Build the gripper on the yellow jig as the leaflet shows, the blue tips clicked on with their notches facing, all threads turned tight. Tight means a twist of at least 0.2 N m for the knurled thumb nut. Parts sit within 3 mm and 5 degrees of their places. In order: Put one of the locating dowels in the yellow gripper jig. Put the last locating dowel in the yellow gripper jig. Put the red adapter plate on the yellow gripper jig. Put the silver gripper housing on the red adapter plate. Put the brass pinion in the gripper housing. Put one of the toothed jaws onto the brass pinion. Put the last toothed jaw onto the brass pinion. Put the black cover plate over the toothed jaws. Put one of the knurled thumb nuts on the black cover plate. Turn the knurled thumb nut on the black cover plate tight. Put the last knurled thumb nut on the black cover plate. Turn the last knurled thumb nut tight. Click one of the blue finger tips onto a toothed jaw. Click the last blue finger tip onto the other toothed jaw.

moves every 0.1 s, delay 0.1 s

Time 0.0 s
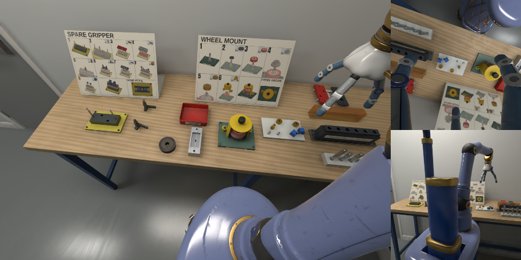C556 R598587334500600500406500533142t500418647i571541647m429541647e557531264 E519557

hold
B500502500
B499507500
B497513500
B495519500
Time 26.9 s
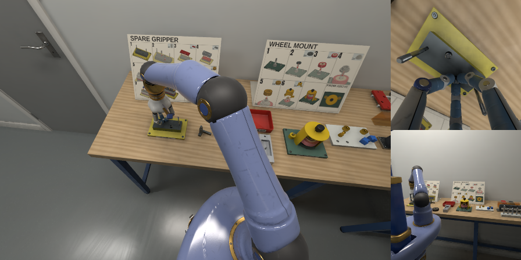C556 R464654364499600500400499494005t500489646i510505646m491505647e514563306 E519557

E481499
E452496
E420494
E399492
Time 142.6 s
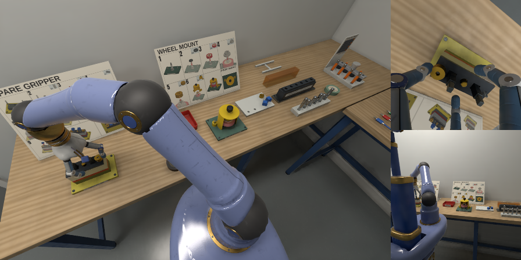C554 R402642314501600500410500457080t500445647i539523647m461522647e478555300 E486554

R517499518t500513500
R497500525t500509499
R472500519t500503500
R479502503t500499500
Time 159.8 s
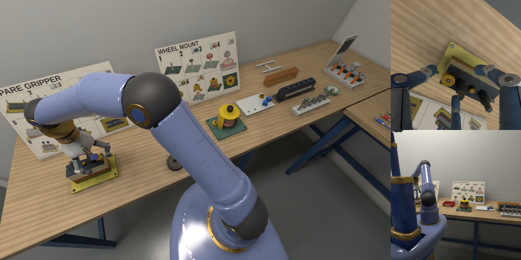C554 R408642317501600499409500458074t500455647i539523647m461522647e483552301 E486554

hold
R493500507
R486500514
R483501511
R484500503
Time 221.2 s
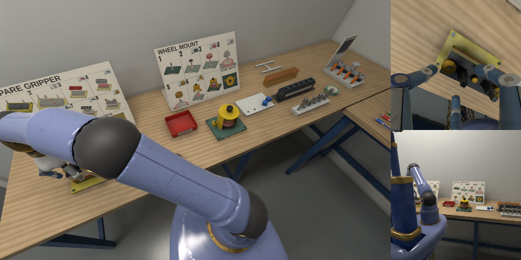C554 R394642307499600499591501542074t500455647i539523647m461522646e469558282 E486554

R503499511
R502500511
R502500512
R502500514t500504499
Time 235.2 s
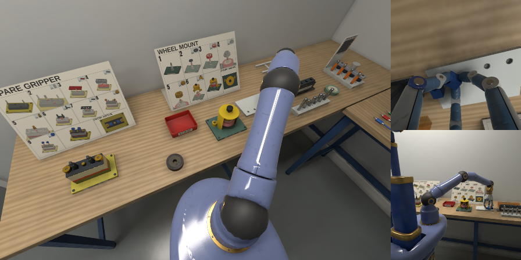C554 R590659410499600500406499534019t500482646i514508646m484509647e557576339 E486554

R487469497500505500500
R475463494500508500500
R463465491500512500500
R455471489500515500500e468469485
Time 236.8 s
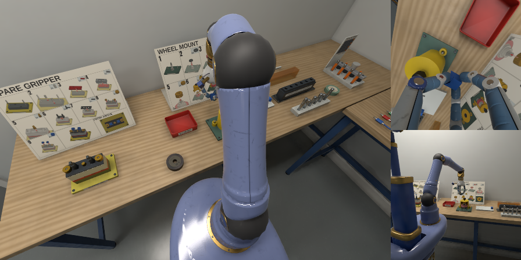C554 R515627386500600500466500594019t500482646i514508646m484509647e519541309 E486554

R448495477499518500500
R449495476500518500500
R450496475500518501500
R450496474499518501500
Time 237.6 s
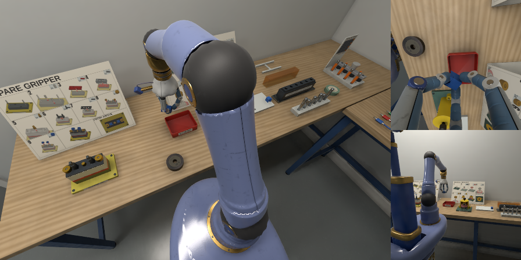C554 R471623364500600500519500598019t500482646i514508646m484509647e509537296 E486554

R451499470499519500500
R452499470500519500500e481503490
R452499470500518500500
R453500469500518500500
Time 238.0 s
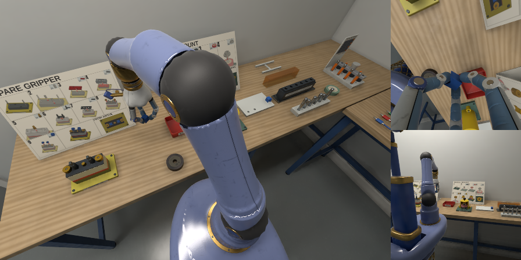C554 R450623350500600499546501589019t500482646i514509646m484509647e502538292 E486554

R454501469500518501500
R454500468500518501500
R454501467499518500500
R455502466499518500500
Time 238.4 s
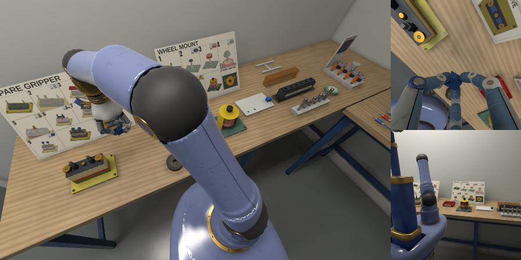C554 R430623336500600499568501573019t500482646i514509646m484509647e493541288 E486554

R456503466500517501500i491496495m513494493
R458504467500517501500
R464506472500515500500
R473507478500511500500
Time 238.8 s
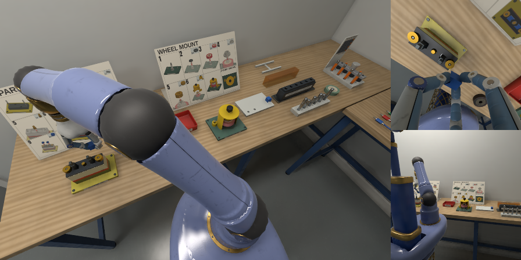C554 R411625322500600498585501553019t500482646i514509646m484509646e482547284 E486554

R485510487500506501500
R495513495
R500508500
hold
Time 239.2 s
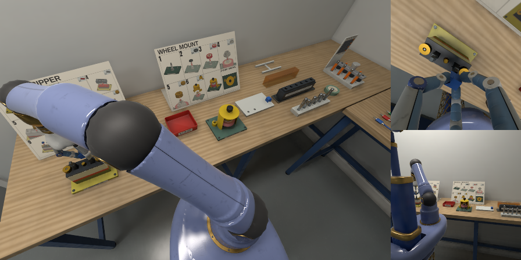C554 R406630317500600498589501546019t500482646i515509646m485509646e477550282 E486554

R500500500
hold
hold
R500504501
R499507501
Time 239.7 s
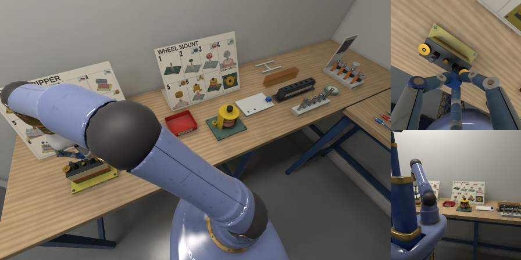C554 R405630317499600498588501547019t500482646i515509646m485509646e477550282 E486554

R499507501
R499505500
R500504500
R500504500
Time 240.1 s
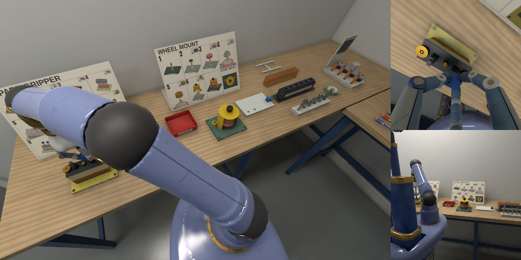C554 R405633317500600498588501547019t500482646i515509646m485509646e476551283 E486554

hold
hold
R500501500500500499500
hold
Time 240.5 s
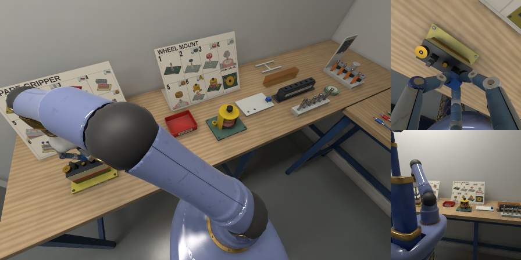C554 R405633317500600498588501547019t500483646i515509646m484509646e476551283 E486554

hold
R501502500t499509496i486494494m516490491
R501503500t499519490i475487484m527484481
R501504500t499528482i465481472m537478468
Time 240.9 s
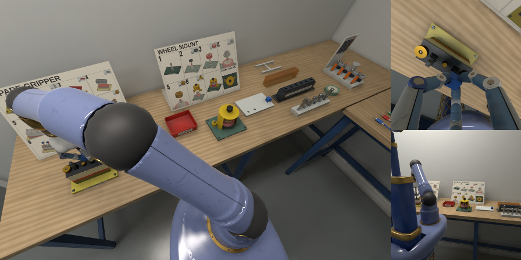C554 R405634317500600498588501547019t500483646i514508646m485509646e475552283 E486554

R501505500i465482472m537479467
R502507501i465483472m538479467
R503507501t499523485i464484471m538484468
R503508501m538485469
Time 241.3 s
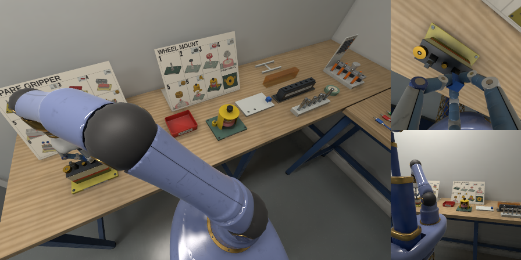C554 R405635317500600498588501547013t500487643i514506645m485504645e475552283 E486554

R503510501
R503511501
R503512501t500524485i465481471m536484471
hold
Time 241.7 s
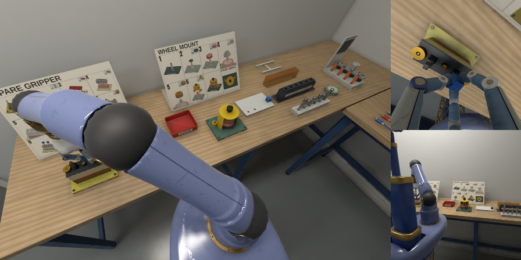C554 R405637317499600498588501547013t500487643i514506645m485504645e475552283 E486554

hold
R501504500
R500500500
R500498500
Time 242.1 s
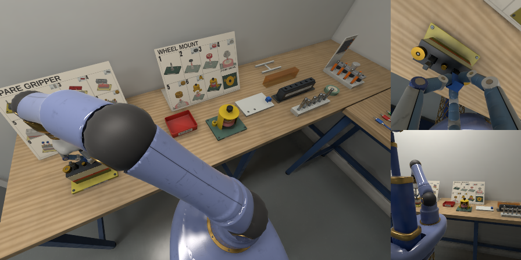C554 R405636317500600498588501547013t500487643i514506645m485504645e475552283 E486554

R501497500
R501497500
hold
hold
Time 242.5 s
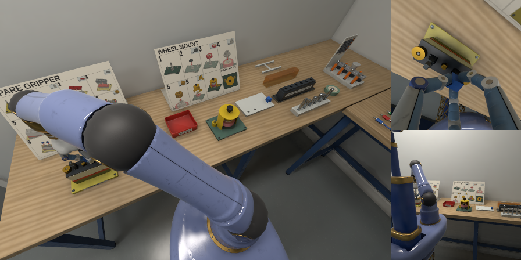C554 R405636317500600498588500547013t500487644i514506645m485504645e475552283 E486554

Rt500513493i480490488m521491488
Rt500501500i499500500m501500500
Rt500499500i501500500m499500500
Rt500499499i501500499m499501499
R500499500t500499499i501500499m500500499
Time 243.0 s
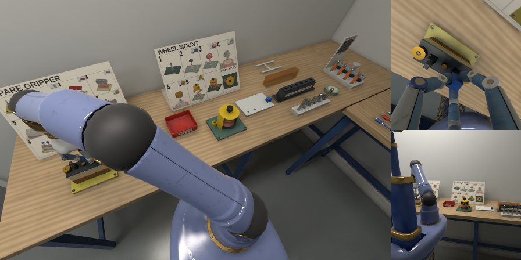C554 R405636317500600498588501547018t500485645i515507646m482505646e475552283 E486554

Rt500499499i501501499m499501499
Rt500498500i502501500m498501500
Rt500498500
Rt500499500m499501500
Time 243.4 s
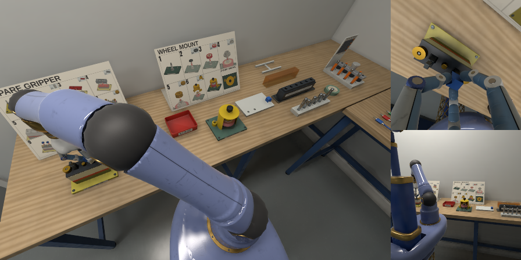C554 R405636317500600498588501547021t500483644i517507645m481505645e475552283 E486554

Rt500499500i502502500m499502500
R500494500t500497502i502503501m499504501
R500485500t500496502i502503501m499504501
R501478500t500496502m500504501
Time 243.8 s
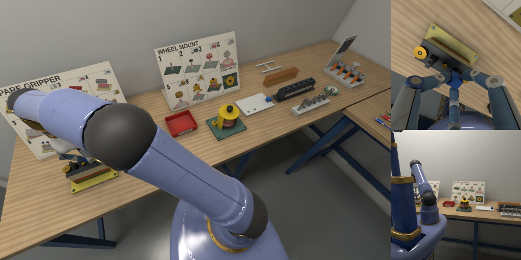C554 R405634317500600498588501547026t500480645i519510646m480508646e475552283 E486554

R500476500i501502501
R500482500
R500492500500500500500t500499500m499501500
hold
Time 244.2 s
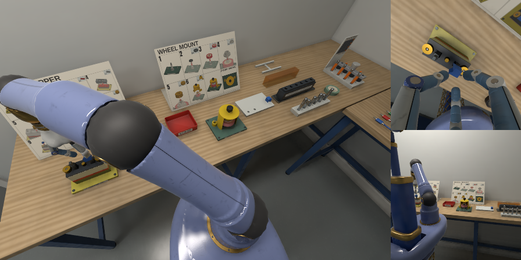C554 R405625317500600498588501547030t500477646i520512647m480511646e477550283 E486554

hold
B503499500
B511496500
B519493500
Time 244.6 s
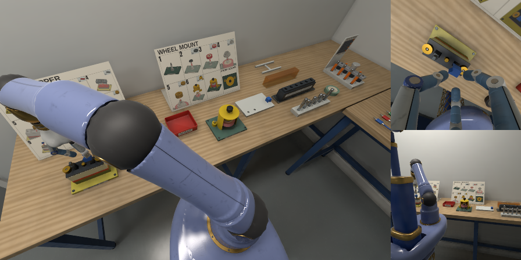C554 R405625317500600498588501547032t500476646i520512647m479512646e477550282 E486554

B521492500
B515494500
hold
hold
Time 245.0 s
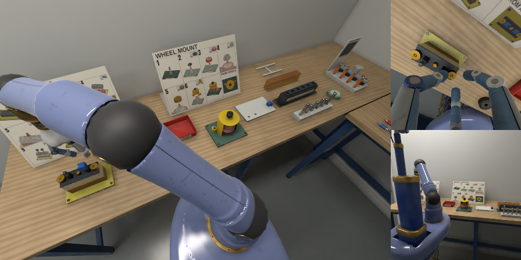C554 R405625317500600498588501547032t500476646i520512647m479512646e477550282 E486554

hold
hold
hold
hold
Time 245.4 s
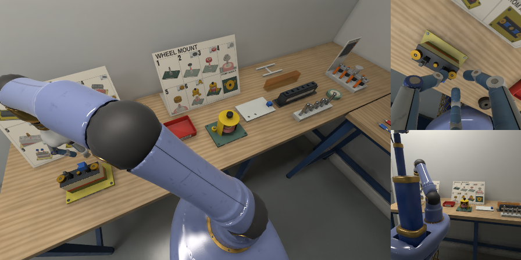C554 R405625317500600498588501547032t500476646i520512647m479512646e477550282 E486554

hold
R509496504500502500500t500498500i502501500m499501500
R519493509500504500500
R532491515500508500500
R542492520500510500500
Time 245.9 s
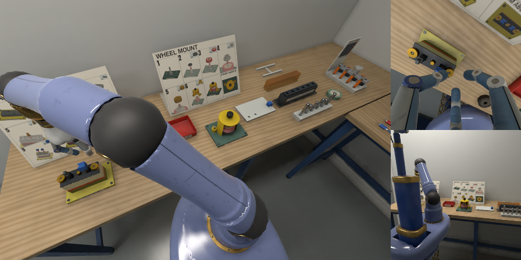C554 R409624319500600498590501544034t500475646i521513647m478512646e480548283 E486554

R549494522500511500500
R552495524500512499500
R552496524500513499500
R552497525500513499500
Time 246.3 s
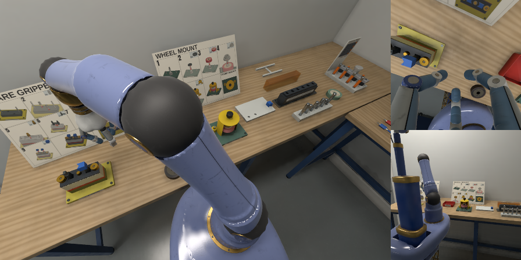C554 R429621328499600498596501529035t500474646i522513647m478513646e493540283 E486554

R554497525500513499500
R553498524500512499500
R552499524500512499500
R552499525500513499500
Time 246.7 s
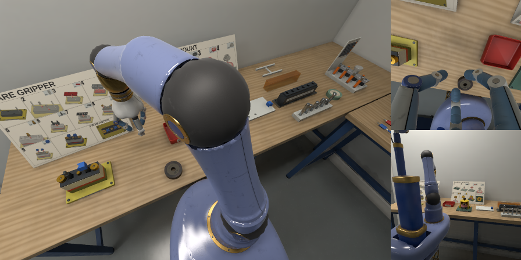C554 R452620339499600499600501510035t500474646i522513647m478513646e505535283 E486554

R552500524500513499500
R552500524500512499500
R552500524500512499500
R552501524500513499500
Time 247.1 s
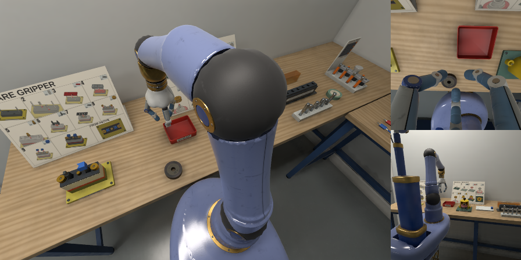C554 R474620350499600499600501490035t500474646i522513647m478513646e513533284 E486554

R553502524500513499500
R553502524500512499500
R552503524500512499500
R552503525501513499500
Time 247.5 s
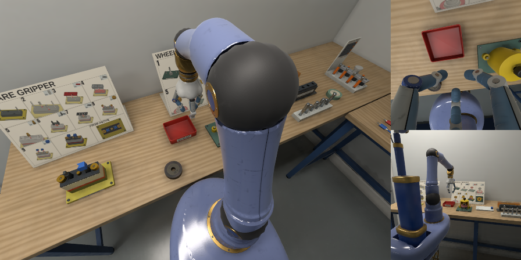C554 R497621361499600498596501472035t500474646i522513647m478513646e516533287 E486554

R553503525501513499500
R552504524500512499500e495508523
R551505524500512499500e495510526
R552505525501512499500e499512529
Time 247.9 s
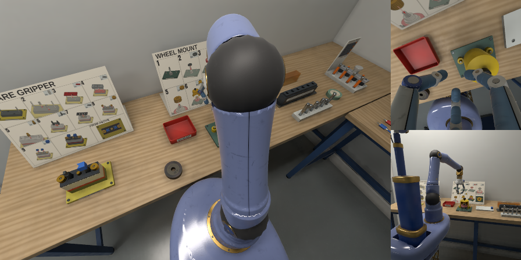C554 R520623372499600498589500454035t500474646i522513647m478513646e515536296 E486554

R552506524501512499500
R553507524501513499500
R552508524501513499500
R551509524501512499500
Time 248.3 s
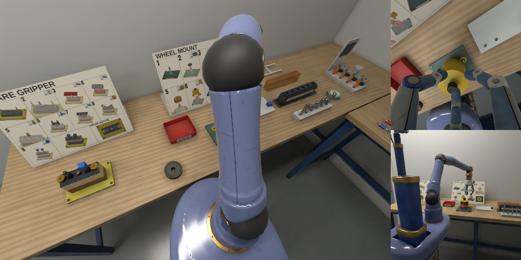C554 R543625383499600498579500438035t500474646i522513647m478513646e516542310 E486554

R551510524501512499500
R551511524501512500500
R551513524501512500500
R550516523501512499500
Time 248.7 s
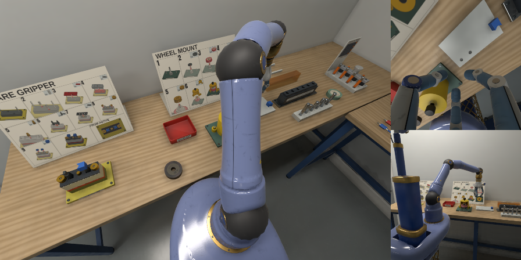C554 R566630393499600498566499425035t500474646i522513647m478513646e525552326 E486554

R548520523501512499500
R547523522501511499500
R541529520501510499500
R533532516501508500500
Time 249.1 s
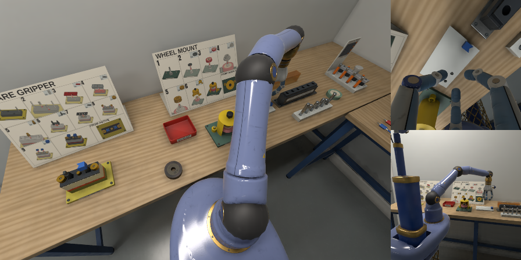C554 R587638403500600498551498414035t500474646i522513647m478513646e540568339 E486554

R521529511501505500500
R510522506502503499500
R501511502
R499503501501500500500
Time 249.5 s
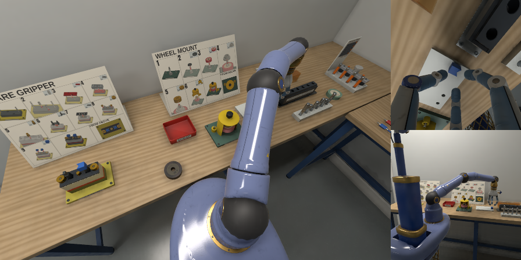C554 R597649407499600498544498410035t500474646i522513647m478513646e549580343 E486554

hold
R500500500
R499501500
R499506500
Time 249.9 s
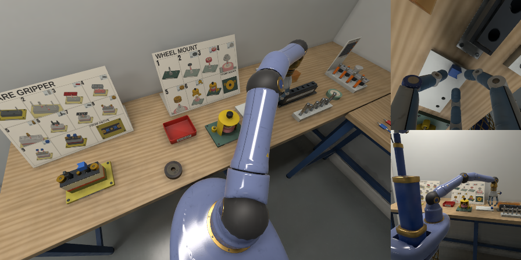C554 R597651408500600499544499410035t500474646i522513647m478513646e549580344 E486554

R499513501501499500500
R499515501
R499514500501499500500
R500512500
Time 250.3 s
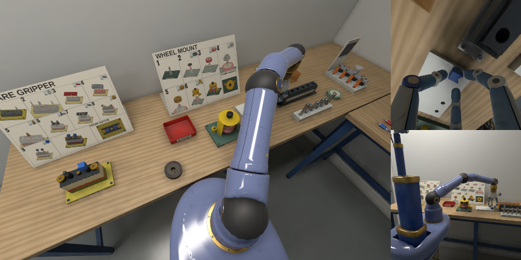C554 R597656408500600500544500410035t500474646i522513647m478513646e548581344 E486554

R500510500
hold
R500501500
hold
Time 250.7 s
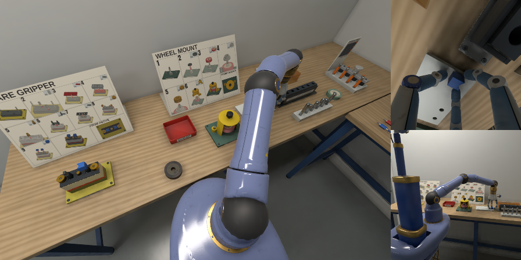C554 R597660408499600500545501411035t500474646i522513647m478513646e548582345 E486554

hold
Rt500505500i495497500m504498500
hold
Rt500505500i495497500
Rt500505500i495497499m504498500
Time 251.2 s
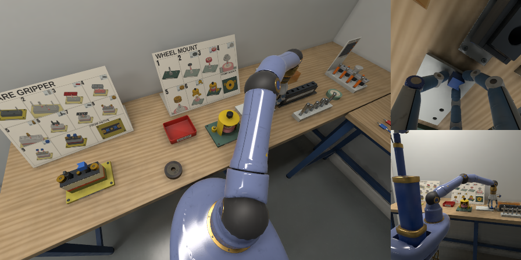C554 R597660408500600501545501411027t500479646i518511647m481511646e548582345 E486554

Rt500505500i495497499m504498500
Rt500505500i498499500m504498500
Rt500502499i497498499m503498499
Rt500505497i492495496m507496496
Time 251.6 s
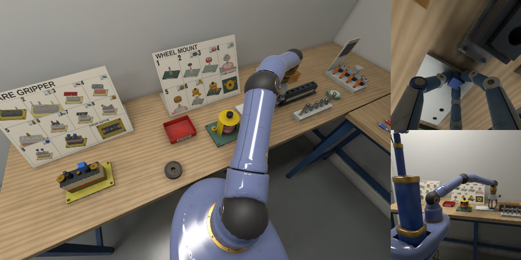C554 R597660408500600501545501411022t500482647i516510647m483510647e548582345 E486554

Rt500508496i488493493m511493494
Rm510494494
hold
Ri490495495m510496495
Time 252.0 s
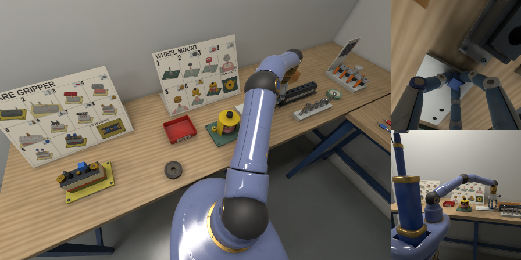C554 R597660408500600501545501411019t500483646i515508646m484509646e548582345 E486554

hold
hold
R499490500
R496478499500499500500
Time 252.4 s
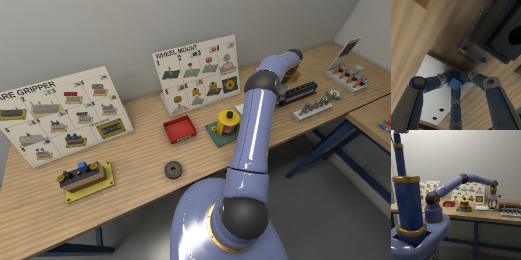C554 R597659408499600500545501411019t500483646i515508646m484509646e548582345 E486554

R484468496500497500500
R471463492500495500500
R459465489500492500500
R452471487499490500500e461467483
